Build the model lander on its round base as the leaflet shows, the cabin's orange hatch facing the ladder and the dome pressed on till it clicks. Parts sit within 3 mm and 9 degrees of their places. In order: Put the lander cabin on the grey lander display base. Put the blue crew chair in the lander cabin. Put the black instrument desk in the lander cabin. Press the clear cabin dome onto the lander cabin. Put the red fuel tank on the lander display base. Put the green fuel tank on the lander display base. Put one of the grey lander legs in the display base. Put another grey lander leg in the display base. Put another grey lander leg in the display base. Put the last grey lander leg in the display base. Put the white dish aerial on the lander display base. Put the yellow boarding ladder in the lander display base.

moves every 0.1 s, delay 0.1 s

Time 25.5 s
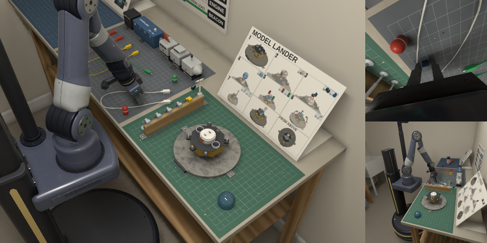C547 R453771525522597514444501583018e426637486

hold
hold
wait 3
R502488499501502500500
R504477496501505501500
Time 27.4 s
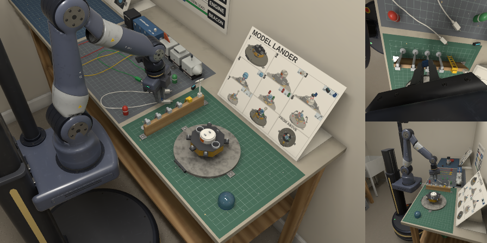C547 R479747502506600503557494582015e427631464

R523497478498531504500
R524498478497531504500
R523499478496530504500
R523498478496530503500
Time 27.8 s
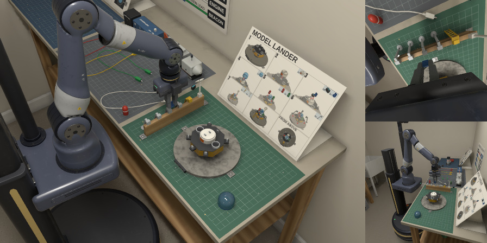C547 R489746493499600498588502548015e434633464

R523497478496531503500
R522496478495531503500
R523495478494531502500
R523494478494530502500
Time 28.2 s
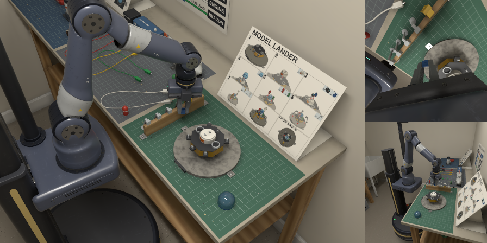C547 R500744483492599494600508502015e442635464

R522494478494530502500
R522493478493530501500
R522492479492530501500
R523493479492530501500
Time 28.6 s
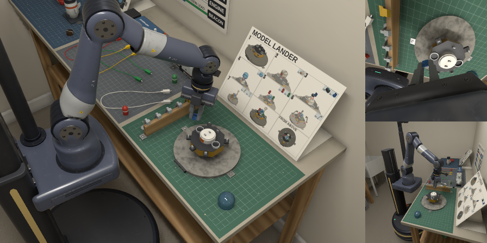C547 R510741475486598489590508457015e451639463

R522495479492528501500
R518499481493525500500
R512507488495517500500
R506513493497509500500
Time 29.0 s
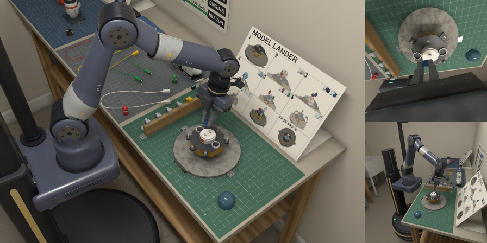C547 R519740467480597485566502425015e459643461

R502510497
hold
R499500500500500499500
hold
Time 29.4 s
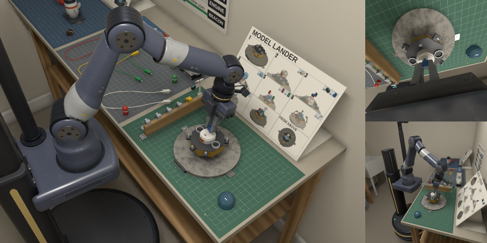C547 R520744466480597484562501422015e461644462

hold
hold
hold
hold
R499499500
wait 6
R499501500
R498502500499501501500
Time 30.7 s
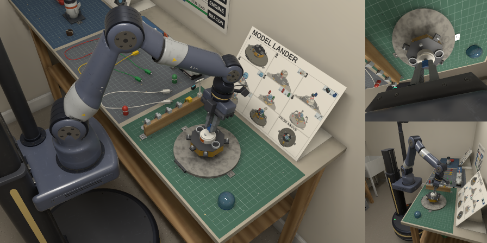C547 R520744466480597484562500422015e460644462

R498504500
R499505500
R499505500
R499505500
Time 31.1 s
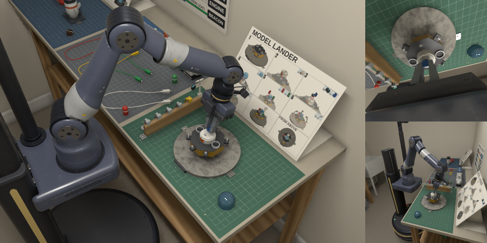C547 R520746466479596484562500421015e462645462

R499505499
R499505499
R499505500
R499507500
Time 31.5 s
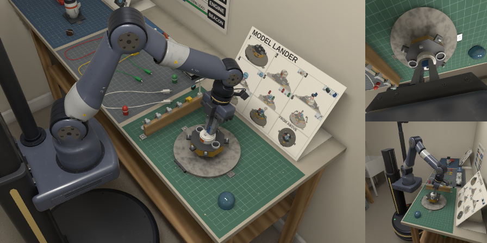C547 R520747466479596484562500421015e462646462

R500500500
hold
R499500499
hold
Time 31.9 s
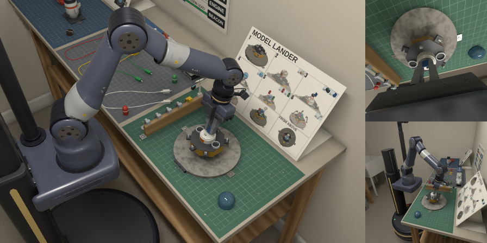C547 R520747466479596484562500421015e462646462

hold
hold
R499500500500500500510
R499500500500500500507
hold
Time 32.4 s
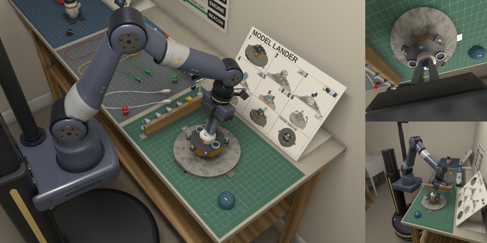C547 R520747466479596484562500421020e462646462

hold
R500497499
R502488501
R504477505
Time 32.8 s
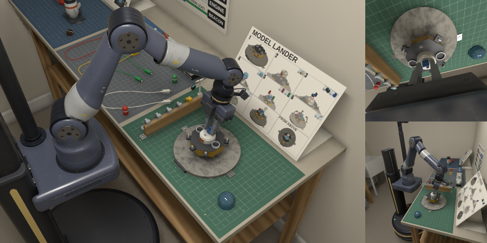C547 R520745466479596484562500421022e462645462

R504470515500504498500
R502468526499510496500
R497474540498519494500
R492482552498525493515
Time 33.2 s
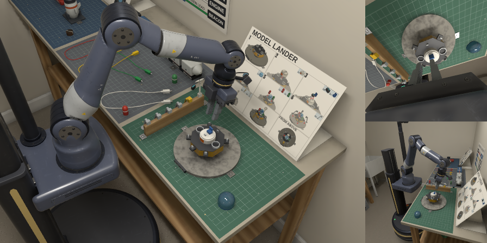C547 R520733477482597485548496413022e456642465

R489488558499528493500
R489489560499529492500
R490493559500529493500
R490496560501530493500
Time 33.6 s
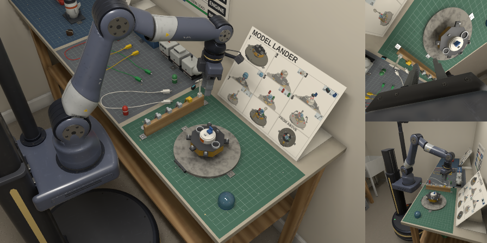C547 R515728503488599490508491401037e452641473

R489501560501530493500
R489505559501529494500
R491515555502527494500
R491527551503526495500
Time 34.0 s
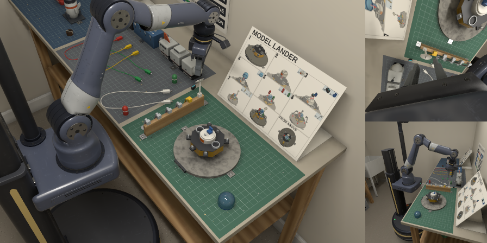C547 R510731528495600495465494407037e450644483

R492540541502521496500
R494550532502516497500
R496552522502512498500
R497549515502509498500
